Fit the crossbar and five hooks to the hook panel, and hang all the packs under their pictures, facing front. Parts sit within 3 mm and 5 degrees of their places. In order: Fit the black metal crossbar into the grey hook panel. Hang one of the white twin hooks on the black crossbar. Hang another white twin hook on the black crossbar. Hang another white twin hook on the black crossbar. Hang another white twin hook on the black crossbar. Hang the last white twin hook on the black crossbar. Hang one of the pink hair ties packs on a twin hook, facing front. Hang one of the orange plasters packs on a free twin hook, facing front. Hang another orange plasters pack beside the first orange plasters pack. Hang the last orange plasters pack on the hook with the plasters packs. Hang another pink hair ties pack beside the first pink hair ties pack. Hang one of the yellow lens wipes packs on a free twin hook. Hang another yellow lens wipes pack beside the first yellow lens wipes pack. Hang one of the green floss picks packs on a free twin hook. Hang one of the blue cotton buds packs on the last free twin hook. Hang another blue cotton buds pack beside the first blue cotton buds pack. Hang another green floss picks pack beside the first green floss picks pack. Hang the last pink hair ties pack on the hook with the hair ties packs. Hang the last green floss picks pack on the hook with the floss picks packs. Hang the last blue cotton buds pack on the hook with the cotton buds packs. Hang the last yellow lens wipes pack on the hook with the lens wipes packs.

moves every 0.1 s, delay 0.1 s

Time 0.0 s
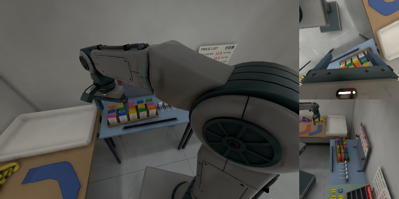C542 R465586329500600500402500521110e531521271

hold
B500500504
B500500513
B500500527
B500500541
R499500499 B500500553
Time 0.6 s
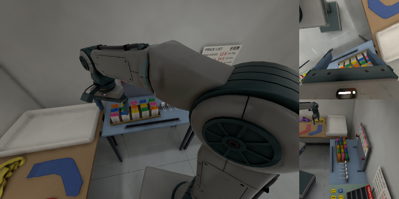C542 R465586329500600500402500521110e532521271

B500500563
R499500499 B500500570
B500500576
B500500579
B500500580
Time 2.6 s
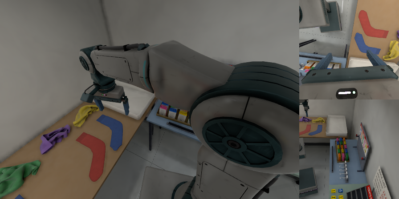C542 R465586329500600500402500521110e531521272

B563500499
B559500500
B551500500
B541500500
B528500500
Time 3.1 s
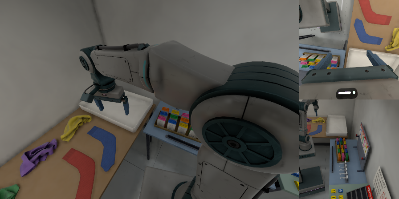C542 R465586329500600500402500521110e531521271

B514500500
hold
hold
hold
hold
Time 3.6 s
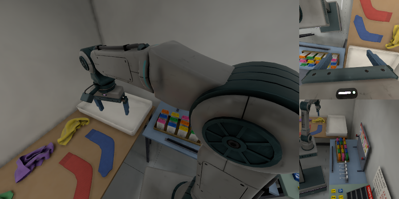C542 R465586329500600500402500521110e531521271

hold
hold
R509505499500503500460
R519511499500508500460
R531517499500513500460
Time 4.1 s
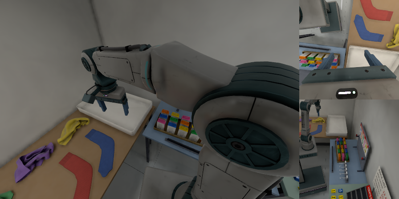C542 R468587328500600500403500524081e532520271

R540523498500516500463
R545527498500518500500
R548527498500519500500
R548527498500519500500
R548528498500519500500
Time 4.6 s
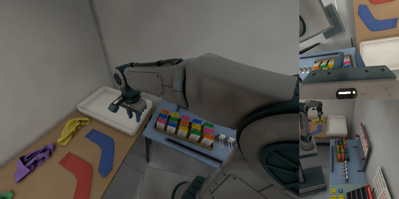C542 R489600328500600500415500552033e542518263

R548528498500519500500
R548528498500520499500
R548528498500520499500
R548528498500519500500
R548528498500519500500
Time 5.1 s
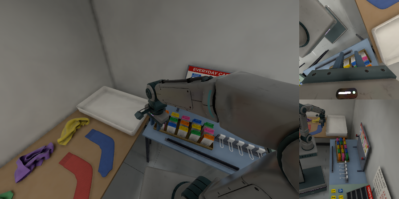C542 R517617326500600500441500581033e549518255

R548528498500519499500
R548528498500520499500
R548528498500520500500
R548528498500519500500
R548528498500519499500
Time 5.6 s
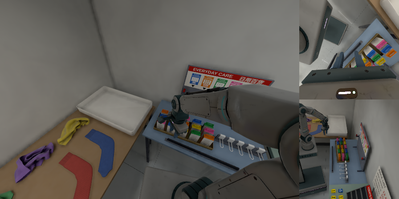C542 R542632325499600500473500596033e549518257

R547528498500519499500
R548528498500519499500
R548528498500519499500
R548528498500520499500
R548528498500520499500
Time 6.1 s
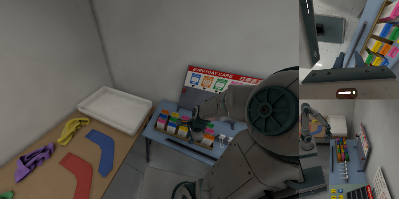C542 R564645324500600499504501600033e549519268

R548529498501519499500e505511545
R546531499501518500500
R542533499500516500500
R534538500500513500500
R526542502500510499500
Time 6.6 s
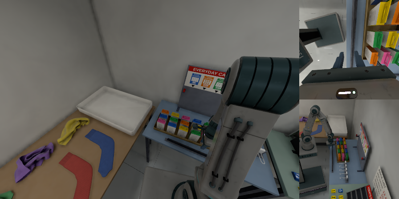C542 R589664323499600500538500593033e557528297

R517543503500507499500
R510541503
R505533502500501500500
R502523502
R500511502
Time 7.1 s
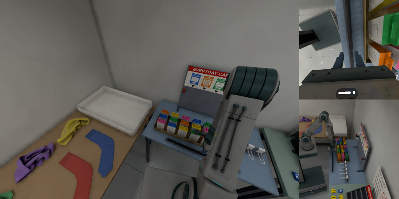C542 R594682324500600499544501590033e571539310

R499504501
hold
hold
R500507500
R499515501
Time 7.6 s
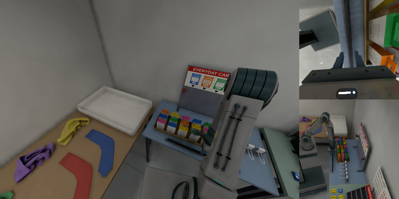C542 R594684325500600500544500590033e574541312

R500520501
R500520502
R499518501501500500500
R499514501
R500508500
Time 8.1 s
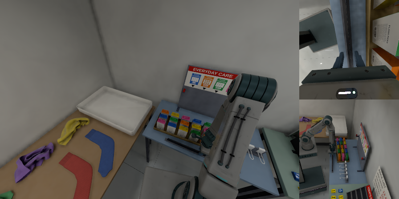C542 R594694325500600500544500590033e582548316

hold
hold
hold
R500500499500500500467
hold
R500500500
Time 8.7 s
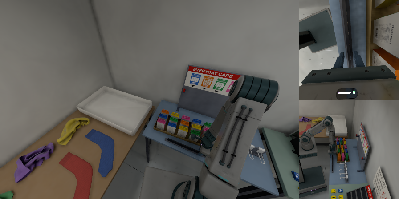C542 R594695325500600500544500590016e585549316

hold
hold
hold
R500491500
R500481500
R500468500
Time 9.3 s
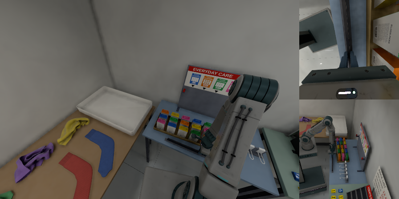C542 R594691325500600500544500590008e581546315

R501458500
R500449500
R500445500
R500443501
R501443502
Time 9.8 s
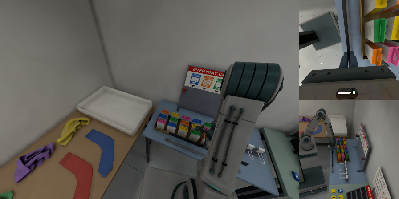C542 R594669325500600500544500590008e564533305

R503444506500500499500
R506446512501500499500
R510449521503500499500
R514454528504500498500
R518462536505500497500
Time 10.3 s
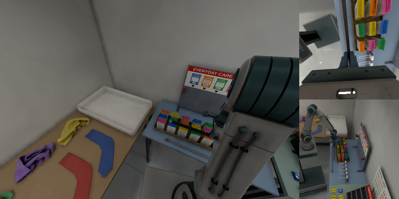C542 R597641331501600503544497590008e552522285

R521470543506500497500
R523478549506500497500
R524483551507500497500
R524486551507500496500
R525487551507500496500
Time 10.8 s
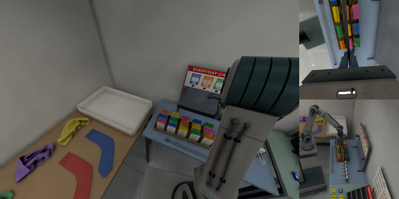C542 R608628355506599513543485589008e553524290

R525488551507500496500
R525488551508500497500
R524489550507500497500
R524492548506500497500
R522497546505500497500
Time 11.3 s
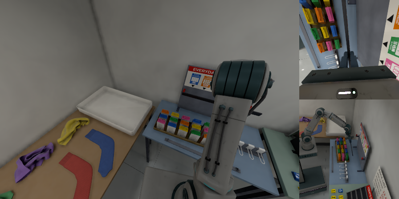C542 R621622381512596525542473586008e557532306

R520501542504500498500
R518504537
R517507533502500499500
R513507527
R510506519
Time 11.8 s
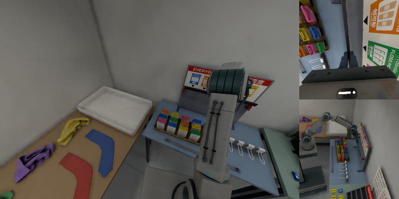C542 R632624402514595529542468585008e566547322

R505502510
R502500503
hold
hold
hold
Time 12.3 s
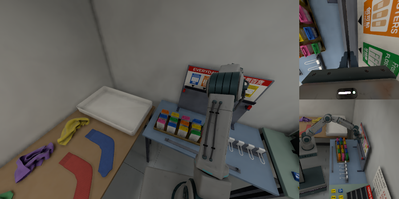C542 R633625405515595529541467585008e568549324

R500499500
R500502501500500500509
R500506502
R500509502501500500500
R499509501
R499508500
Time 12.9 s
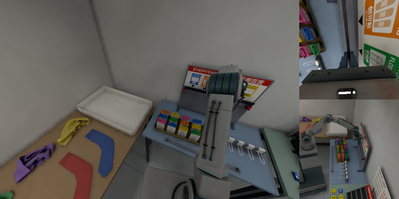C542 R633628406514594530541467585008e568550325

R500507500
R500505501
R501502502
R502499504
R502499505
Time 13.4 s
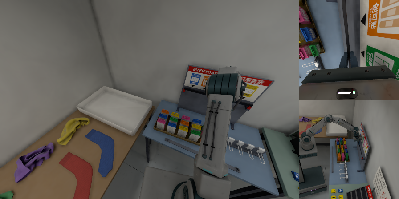C542 R633630406514594530542467585009e569552326

R503500506
R503500506501500499509
R503500506
R502500504501499499509
R501502503
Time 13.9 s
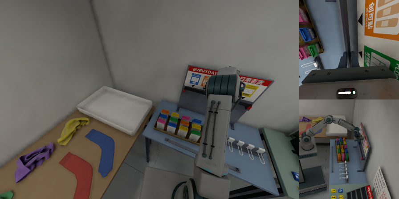C542 R634630408514595529542468585012e570553327

R500505501
R500509501
R500512501
R500513501
R500514501
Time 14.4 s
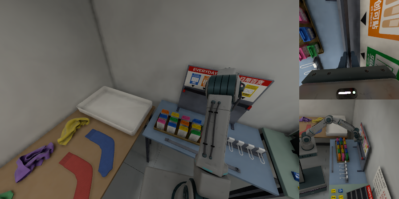C542 R634634408514594530541467585012e570554328

R500508501
R500505501
hold
R500504501500500501509
hold
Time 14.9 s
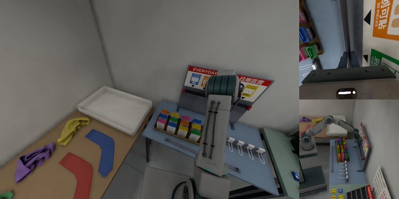C542 R634636408515594530541466585013e570554328

R500502500500500500500
R500502500
hold
hold
R500502501500500500510
hold
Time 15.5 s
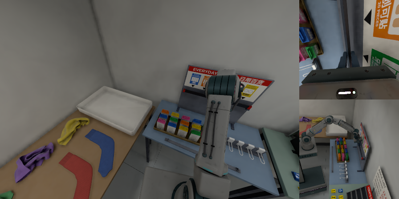C542 R634637408514594530541467585013e570554328

hold
hold
R500500499
hold
hold
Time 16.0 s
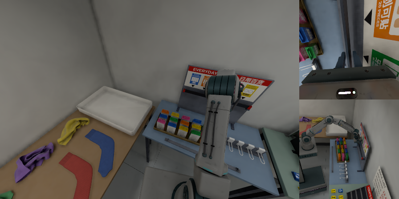C542 R634637408514594530541467585023e570555328

hold
R499491498
R498483493500499500500
R497482483499494498500
R499489474498488496500
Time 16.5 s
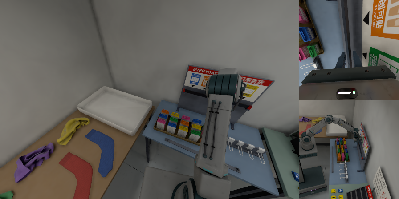C542 R633632404514594530538466586023e569550325

R502503467497481494500
R504516462496475492500
R506524459495473491500
R505524459495473491500
R505524459495473491500
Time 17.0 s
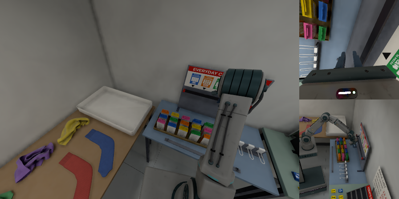C542 R635638387515594530500470595023e571543316

R505524459496472491519
R505524459496472492500
R505523460496473491500
R505524460495473491500
R505524460495472491500
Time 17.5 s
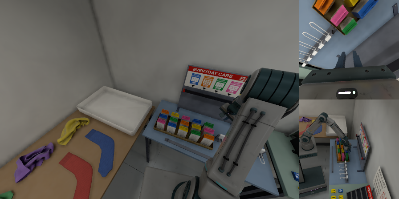C542 R637652364515594531445482582027e582537302

R505524459495472492500
R505525460496473492500
R504531465497476492500
R504538471497480493500
R502542481498487496500
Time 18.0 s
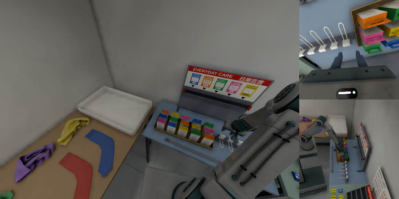C542 R640668345515594531413498550042e598540291

R501541489499493498500
R500533495
R500523499
R500511500
R500504500
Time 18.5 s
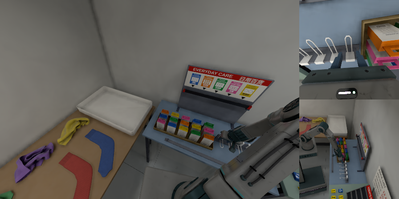C542 R640682342515594531410500544042e608549291

hold
hold
R500506503499499500500
R501513506
R502518508
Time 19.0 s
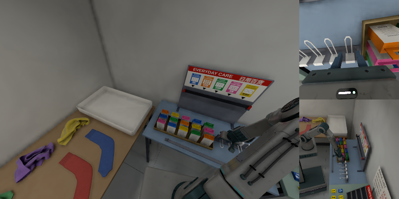C542 R640685343515594530410500543042e610552294

R503520507
R503520506
R503520506
R502517504
R502513503
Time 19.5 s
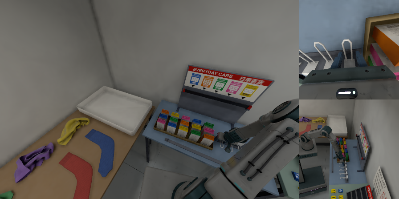C542 R641695347515594530410500543042e614559297

R501507502
R500503501
hold
R500500500500500500460
R500500500500500500460
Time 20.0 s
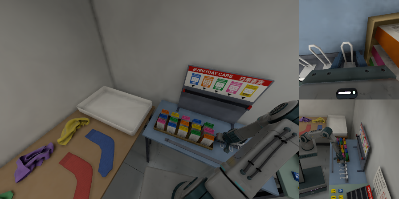C542 R642698347515594530410500544022e616562299

R500500500500500500479
hold
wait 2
R500490500
R500479500
R500466500
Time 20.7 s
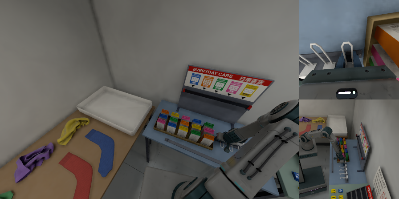C542 R642694347515594530410500544021e613559298

R500459501
R498454503
R495454506
R490455511
R484458517
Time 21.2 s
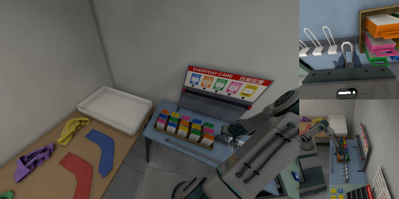C542 R641673349515594530410500544021e603546295

R478463525
R472468531
R468473535
R466477537
R466479538
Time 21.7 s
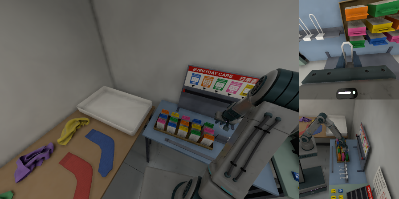C542 R627656363515594530410500544021e583536299

R465479538
R465478538
R465478538
R466479538
R466479538
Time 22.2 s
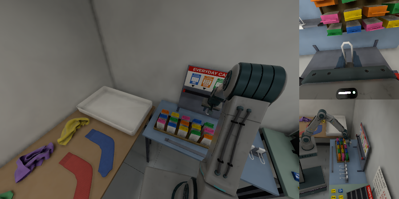C542 R609644384515594530410500544021e567534306

R465479538
R465479538
R467480539
R472481541
R483486543
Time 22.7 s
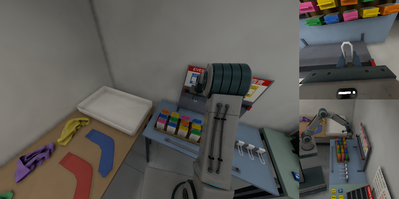C542 R590633406515594530410500544021e554538315

R495491542
R504496534
R507499523
R505500511
hold
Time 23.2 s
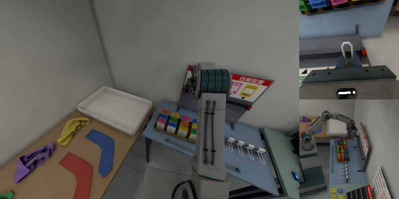C542 R590630421515594530410500544021e555547324

hold
hold
hold
R501506501
R501513502
R501518502
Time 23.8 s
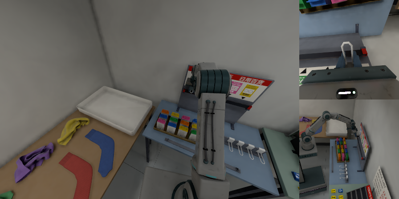C542 R591632422515594530410500544021e556548326

R501518502
R501516502
R501514502
R501512501
R501511500
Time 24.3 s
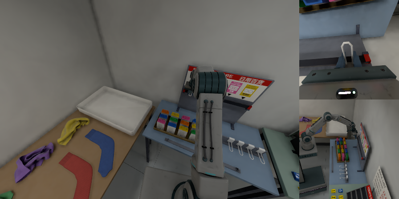C542 R591640423515594530410500544021e556552328

R500511500
R500511500
R499511499
R500510499
R500506499
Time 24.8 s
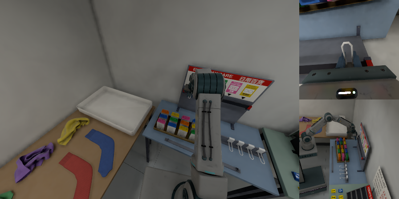C542 R591646423515594530410500544021e557554330

hold
hold
R499500500500500500521
hold
hold
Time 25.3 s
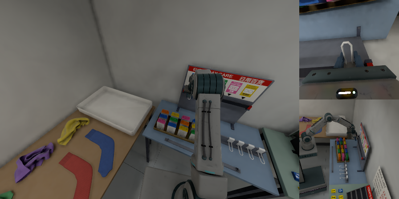C542 R591648423515594530410500544042e557554330

hold
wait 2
R498491494
R495481488
R491471481
R488468475
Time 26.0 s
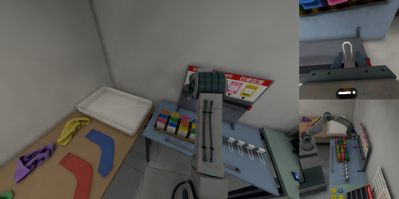C542 R590643419515594530410500544042e556551328

R484472466
R482481457
R488494451
R501505449
R520513454
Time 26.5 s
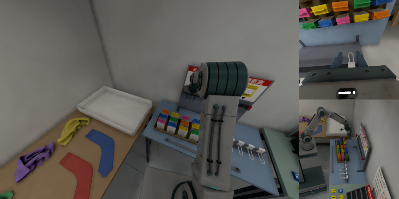C542 R583633399515594531410500544042e551535311

R535517461
R542518465
R543518466
R543518465
R543518466
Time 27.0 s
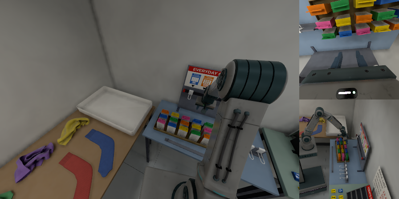C542 R603643377515594530410500544042e562531301

R542518466
R542518466e529503492
R542518466e531505491
R543518466e534506489
R543518466e536508487
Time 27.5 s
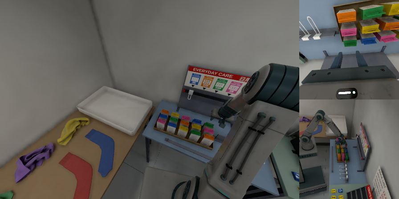C542 R625653359515594530410500544042e579533296

R543518466e536509485
R543518466e536511483
R541520467e537513483
R537525470e538517484
R532531474e538521487
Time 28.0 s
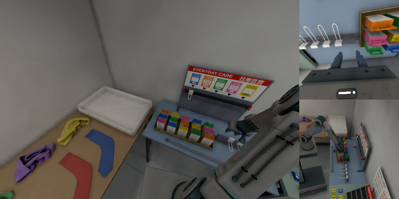C542 R647663342515594530410500543042e598539288

R523538481e537525492
R514541489e533527497
R506535495e525524500
R501525498e516517501
R500512500e508508501
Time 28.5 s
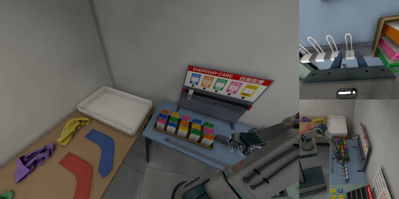C542 R654680336514594530410500543042e612550285

Re502503501
R500500500
hold
hold
hold
R500507503
